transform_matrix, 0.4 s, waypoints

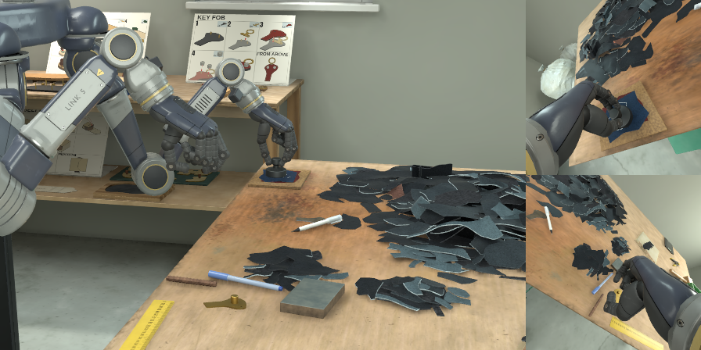R 470 -274 173, 0 0 -100, 100 9 0, 10, tips 18 29 106, 18 65 108, 6 43 74, -10 40 66, -22 39 59. L 487 358 50, 0 0 -100, -100 -10 0, 16, tips 15 -30 124, 25 -60 126, 6 -61 125, -10 -43 56, -22 -42 51. Base. Camera 851 -1585 532, -19 95 -25, 98 20 0
right matrix: -0.086 0.996 -0.002 0.470 0.996 0.086 0.002 -0.274 0.002 -0.002 -1.000 0.173; gripper: 0.010; thumb: 0.018 0.029 0.106; index: 0.018 0.065 0.108; middle: 0.006 0.043 0.074; ring: -0.010 0.040 0.066; little: -0.022 0.039 0.059
left matrix: 0.097 -0.995 0.001 0.487 -0.995 -0.097 0.001 0.358 -0.001 -0.001 -1.000 0.050; gripper: 0.016; thumb: 0.015 -0.030 0.124; index: 0.025 -0.060 0.126; middle: 0.006 -0.061 0.125; ring: -0.010 -0.043 0.056; little: -0.022 -0.042 0.051
base: 0.000 0.000 0.000

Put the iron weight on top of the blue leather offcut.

right gripper: 0.011
left matrix: 0.097 -0.995 -0.002 0.487 -0.995 -0.097 0.000 0.358 0.000 0.002 -1.000 0.048; gripper: 0.026; thumb: 0.015 -0.025 0.124; index: 0.025 -0.067 0.126; middle: 0.006 -0.067 0.125; little: -0.021 -0.041 0.052
